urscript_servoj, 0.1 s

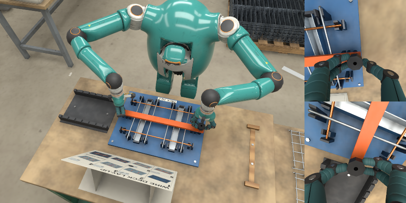R joints 88 66 -81 109 -89 78 -141, 442 -211 65, 0 -1 -100, 92 39 0, 29, tips 0 -24 129, 12 22 130, -12 22 130. L joints 70 59 -53 108 -97 97 142, 444 204 79, -1 -1 -100, 16 99 -1, 27, tips 0 24 144, 12 -20 145, -12 -21 145. Torso joints 476. Base. Camera 1001 147 1045, -54 -18 -82, -26 96 -4
servoj([1.5332, 1.1516, -1.4075, 1.8989, -1.5604, 1.3660, -2.4682]) # right
rq_move(196) # right
set_thumb([0.000, -0.024, 0.129]) # right
set_index([0.012, 0.022, 0.130]) # right
set_middle([-0.012, 0.022, 0.130]) # right
servoj([1.2245, 1.0308, -0.9225, 1.8787, -1.6990, 1.6849, 2.4738]) # left
rq_move(200) # left
set_thumb([0.000, 0.024, 0.144]) # left
set_index([0.012, -0.020, 0.145]) # left
set_middle([-0.012, -0.021, 0.145]) # left
set_torso([0.476])
set_base([0.000, 0.000, 0.0000])

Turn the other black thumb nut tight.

servoj([1.5471, 1.1518, -1.4269, 1.8923, -1.5468, 1.3497, -2.0916]) # right
rq_move(227) # right
set_thumb([0.000, -0.012, 0.124]) # right
set_index([0.012, 0.013, 0.126]) # right
set_middle([-0.012, 0.012, 0.126]) # right
servoj([1.2375, 1.0321, -0.9403, 1.8751, -1.6908, 1.6780, 2.0928]) # left
rq_move(230) # left
set_thumb([0.000, 0.003, 0.136]) # left
set_index([0.012, -0.007, 0.141]) # left
set_middle([-0.012, -0.007, 0.140]) # left
